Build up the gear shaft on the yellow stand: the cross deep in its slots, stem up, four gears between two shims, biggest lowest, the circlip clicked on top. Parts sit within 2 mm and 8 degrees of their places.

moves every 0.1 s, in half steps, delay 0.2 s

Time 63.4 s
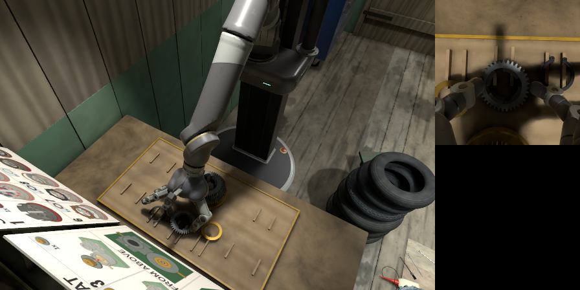C551 R479706345480590462416503554067t500453672i530623658m500543674r470625657e528571428

R499504499
R500506497t500505493m500501502
Rt500505501i500501499m500494501r500499501
Rt500508503i500498502m500486498r500496504
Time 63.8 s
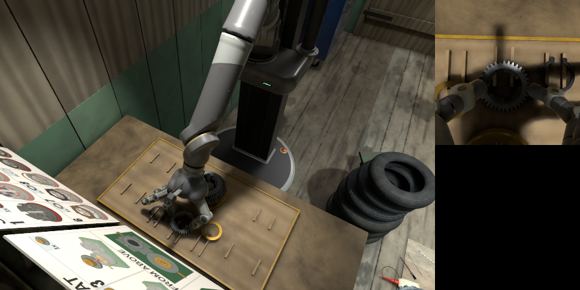C551 R478706345479590462416503554059t500457666i530623659m500539667r470625657e528571427

Rt500505504i500496504m500488497r500494505
R497508500i500496504r500494505
Rt500508499i500496503m500489496r500495504
Rt500510497m500489496r500494504
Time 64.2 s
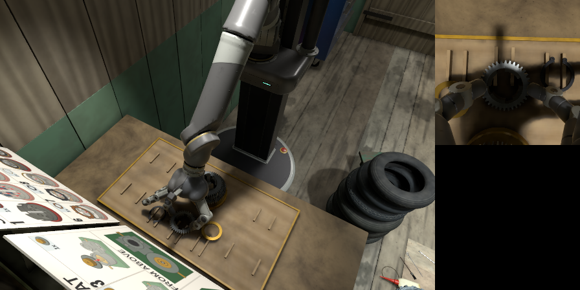C551 R479706345479590462416503554058t500457668i530619662m500538669r470620661e528571427

hold
Rt500511496i500500499m500487496r500494504
Rt500511497i500501499m500486496r500493505
Rt500512496m500485495r500493505
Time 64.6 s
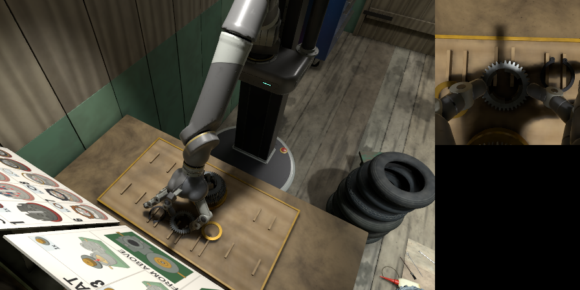C551 R478706345480590462416504554058t500457668i530613667m500538668r470614665e528571428

hold
Rt500514496i500503498m500483495r500495503
R499496499
R499480499t500516496i500502499m500481495r500495503
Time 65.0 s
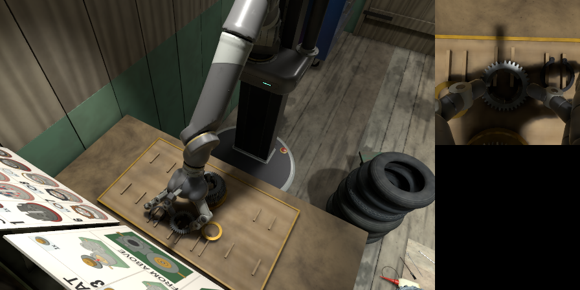C551 R478706345479590462416503554058t500457667i530610669m500538667r470609669e528571427

R501450501501504499500t500516495m500480494r500495503
R504422507504510499500t500516495i500498501m500479493r500495502
R516406518506514497500t500517494m500477492r500496502
R526400531508516497500i500497502r500495502
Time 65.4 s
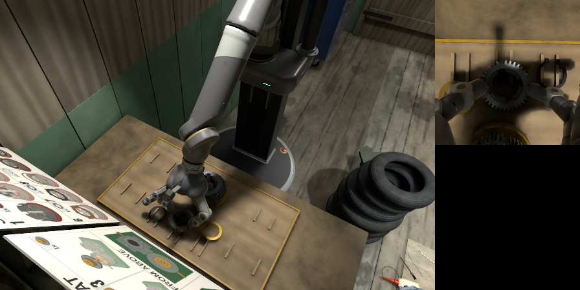C551 R478699345479591464417503556058t500458667i530611668m500539668r470604672e531569429

R537410551508520497500t500518494i500494503m500476492r500495502
R548428568508520494500
R554454576508518494500i500495503r500497502
R555476581508518497500i500493503
